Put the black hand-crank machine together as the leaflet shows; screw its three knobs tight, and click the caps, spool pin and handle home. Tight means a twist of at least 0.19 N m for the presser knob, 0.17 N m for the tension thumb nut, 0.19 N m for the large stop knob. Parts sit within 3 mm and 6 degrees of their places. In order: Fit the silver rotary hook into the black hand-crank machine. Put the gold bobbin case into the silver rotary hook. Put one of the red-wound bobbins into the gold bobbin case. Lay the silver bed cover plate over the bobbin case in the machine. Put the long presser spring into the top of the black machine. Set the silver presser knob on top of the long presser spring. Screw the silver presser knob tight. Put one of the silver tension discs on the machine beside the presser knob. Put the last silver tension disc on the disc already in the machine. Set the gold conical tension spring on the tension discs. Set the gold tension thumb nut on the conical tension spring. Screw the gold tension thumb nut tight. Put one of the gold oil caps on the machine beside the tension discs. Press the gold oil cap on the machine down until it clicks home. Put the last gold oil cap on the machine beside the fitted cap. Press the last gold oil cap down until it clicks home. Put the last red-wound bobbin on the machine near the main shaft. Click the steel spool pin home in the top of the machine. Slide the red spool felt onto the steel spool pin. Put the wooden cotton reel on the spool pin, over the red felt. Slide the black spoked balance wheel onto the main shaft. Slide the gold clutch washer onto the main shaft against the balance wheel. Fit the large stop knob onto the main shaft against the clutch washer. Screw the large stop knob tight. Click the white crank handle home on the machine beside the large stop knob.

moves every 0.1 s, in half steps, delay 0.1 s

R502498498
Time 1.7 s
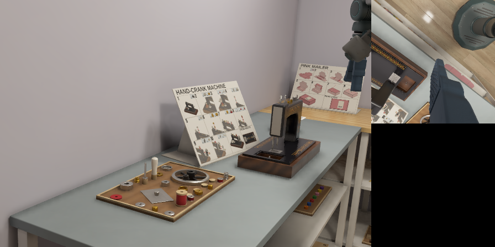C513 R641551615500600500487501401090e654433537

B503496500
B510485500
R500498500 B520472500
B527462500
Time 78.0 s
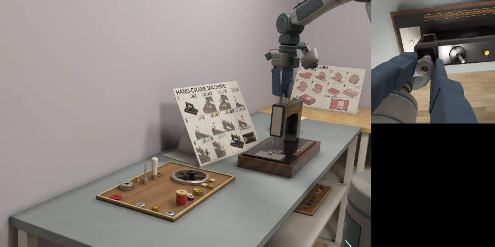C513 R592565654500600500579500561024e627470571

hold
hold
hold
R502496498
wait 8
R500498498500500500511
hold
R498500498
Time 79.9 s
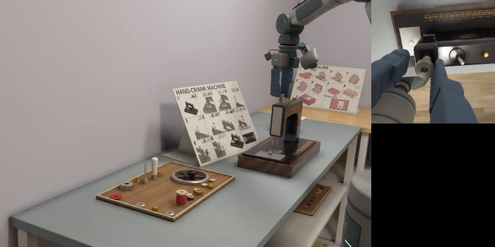C513 R592565654500600501573499568035e627470571

R494500509500408502500
R491500507500388500500
R488500502502380500500
R484500497500378500500
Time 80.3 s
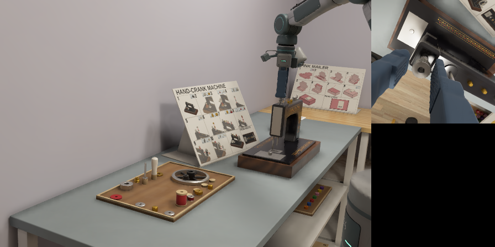C513 R590566656500600500506500600035e626472573

R485500493500378502500
R487500492500378502500
R490498488502378502500
R492496485502378500500
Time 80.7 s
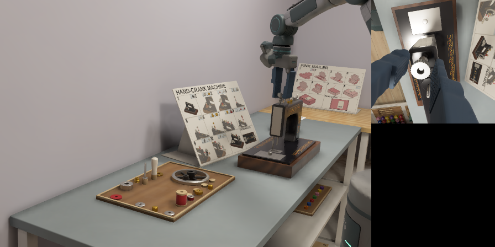C513 R587567655500600500426500568035e624472573

R495496483500380500500
R497498481500380502500
R501498482500378502500
R505496481500378500500
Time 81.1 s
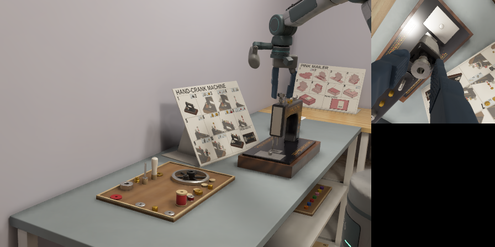C513 R586567652500600501401500486035e625470570

R509496483500378500500
R511498486500380500500
R514498486500380500500
R516496488500378500500
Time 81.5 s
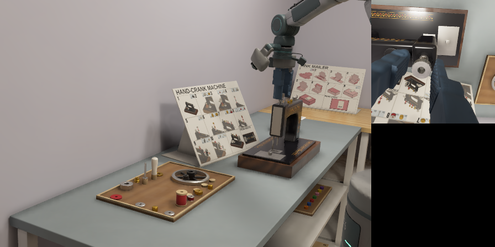C513 R587567649500600501448501415035e626469568

R517496493498378500500
R519498497498380500500
R518498501500380500500
R518496503500378500500
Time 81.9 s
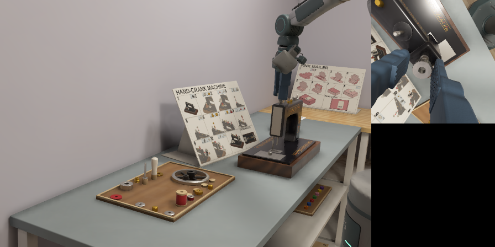C513 R591567649500600500533500405035e627468567

R515496507500378500500
R512498510500378500500
R510498512500378500500
R506498511500390500500
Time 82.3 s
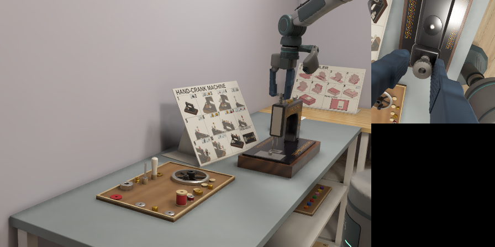C513 R593566651500600500594500466035e628469569

R499498508500416500500
R495496505502446500485
R498496500502474500500
R498496498
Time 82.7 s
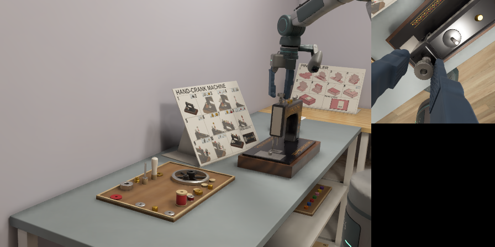C513 R593567653500600500600500509027e627469570

hold
hold
hold
R501496496500512500495
R501496494500534500500
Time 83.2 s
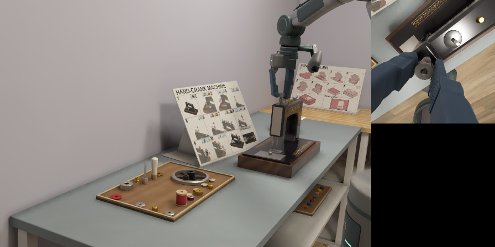C513 R593567653500600500600500509024e627469570

R499496492500562500500
R498496489500590500500
R496496487500608500500
R494496489500616500500
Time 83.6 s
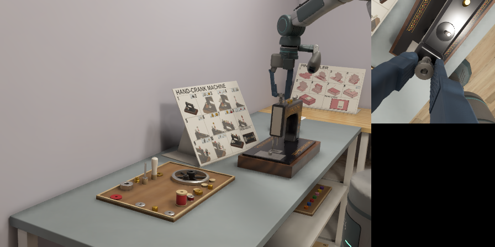C513 R593567651500600500591500460024e627469569

R492496488500618500500
R489496492500618500500
R489496494500618502500
R488496496500618502500
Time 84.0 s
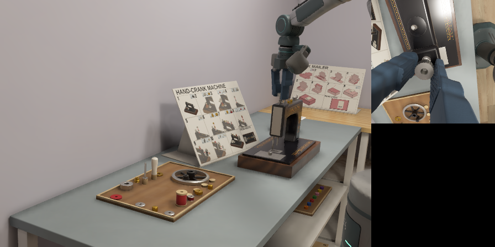C513 R591567649501600500530500405024e627469568

R488496500500618500500
R488498502502616500500
R489498504502616500500
R491498507502616502500
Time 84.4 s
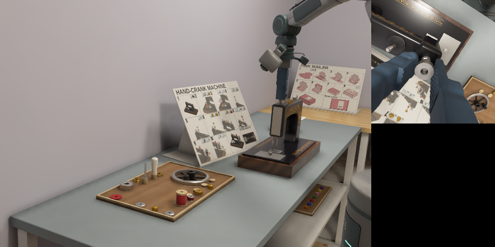C513 R588567650501600500448500414024e625469569

R492496509502618500500
R494498509502618500500
R496498510502618500500
R500498510502616500500
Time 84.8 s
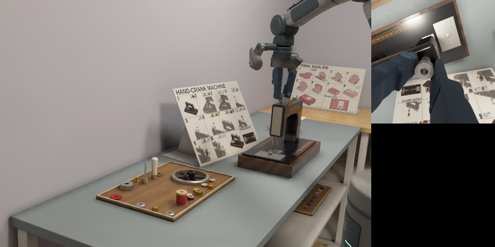C513 R587567652501600500402500483024e625471571

R502498511502616500500
R505498509502618500500
R507498507502618500500
R509498506500616500500
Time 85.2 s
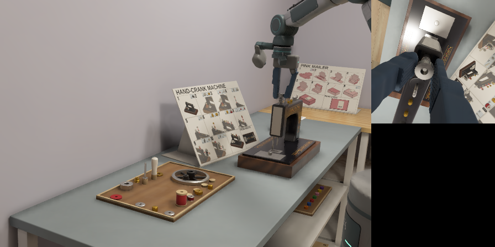C513 R587567654500600500422500562024e625471572

R512498504500616500500
R512498502500618498500
R512496500500618498500
R513496496500618498500
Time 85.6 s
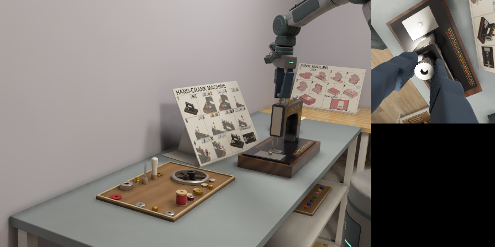C513 R590567655500600500495500600024e626471573

R511496494500618500500
R512496492500618500500
R508496491500596498500
R505496495500552498500
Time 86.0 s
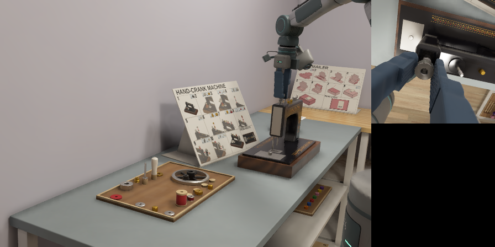C513 R592567654500600500571500571024e627470571

hold
hold
R500496498500500500511
hold
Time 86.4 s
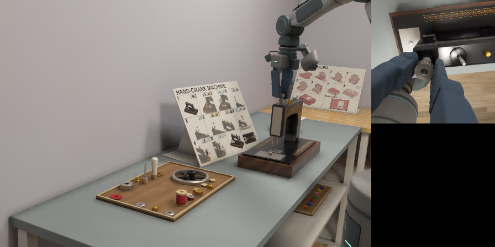C513 R592567654500600500580500560024e627470571

hold
R501498496500498500500
R500498498500496500500
R502498500500478500500
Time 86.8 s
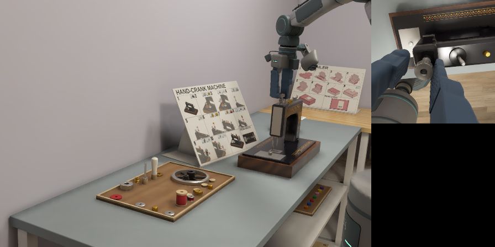C513 R592567654500600500580500560035e627470572

R501498504500454500500
R499498508500422500500
R493496507500394502500
R487496504500380502500
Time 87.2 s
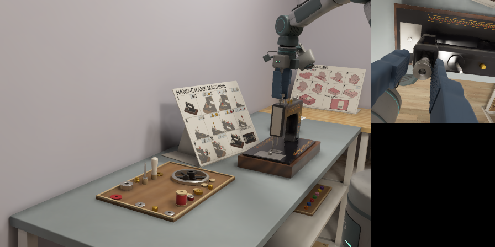C513 R591567656501600500548500588035e626472573

R486496500502378502500
R485498495502380500500
R485498491500380500500
R488498490500378500500
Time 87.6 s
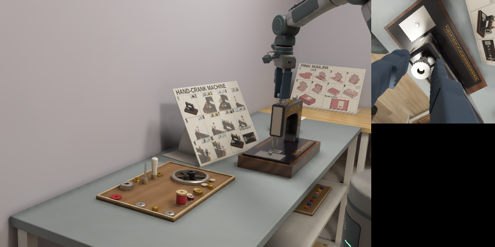C513 R588567656500600500463500593035e624472573

R492498487500378502500
R495496483500378502500
R495496481500380502500
R497496481500380502500
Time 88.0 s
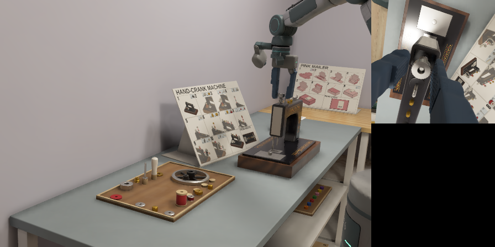C513 R586567654500600500408500540035e624472572

R503496482500378502500
R507498483500378500500
R511498484500380500500
R512498486500380500500
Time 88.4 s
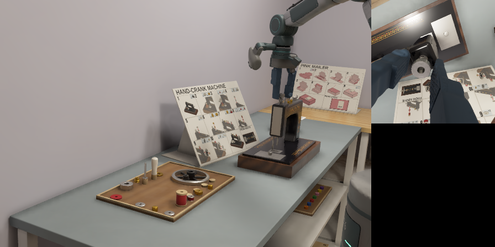C513 R586567650500600500416501445035e625470569

R516496488500378502500
R518496491500378502500
R519498493500378500500
R516498499500378500500
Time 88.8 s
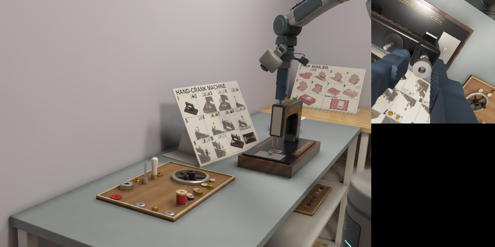C513 R589567648500600500478500402035e627468568

R516496503500378500500
R517496505500380500500
R517498507500380500500
R512498510500378500500
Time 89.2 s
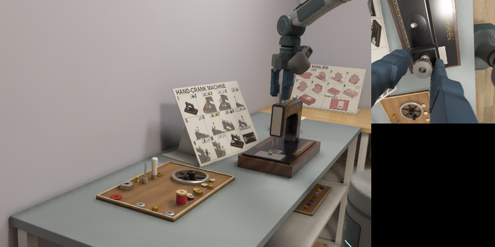C513 R592567649500600500570500429035e628468568

R506498513500380500500
R500498510502402500500
R497498508502430500485
R498496502502462500500
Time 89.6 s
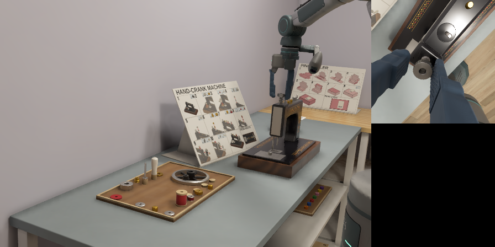C513 R593567652500600500600500498035e628469570

R498496500500486500500
hold
hold
R500496498502500500500
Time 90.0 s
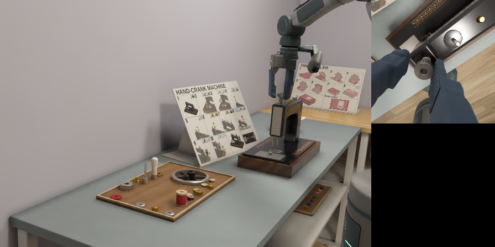C513 R593567653500600500600500509034e627470570

hold
hold
R500496498500504500500
R501496496500522500495
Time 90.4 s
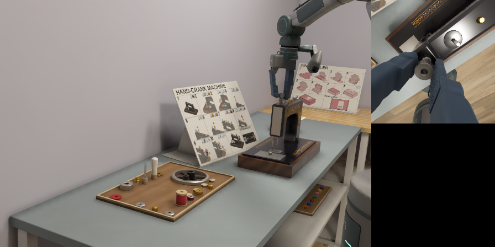C513 R593567653500600500600500509024e627470570

R499496492500546500500
R498496489500578500500
R496496487500602500500
R494496487500614500500
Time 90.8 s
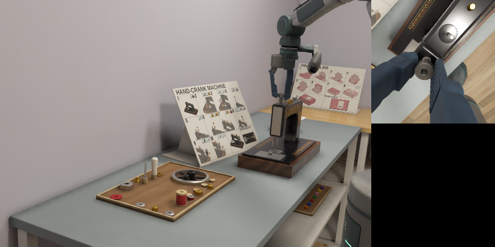C513 R593567651500600500595500469024e627469569

R492496488500616500500
R489496490500618500500
R489496492500618502500
R487496496500618502500
